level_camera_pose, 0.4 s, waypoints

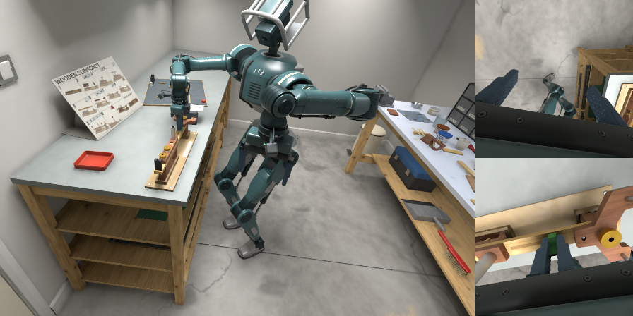R -202 583 1012, 0 100 0, 8 0 100, 11. L 114 422 524, 1 100 0, -94 1 34, 110. Base. Camera 690, 6 58 81, 99 -10 0
R450646503500600500508500600011 L529605381501600500406501534110 B500500500

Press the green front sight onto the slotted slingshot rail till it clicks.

R449649503500600500508500600000 L528605381
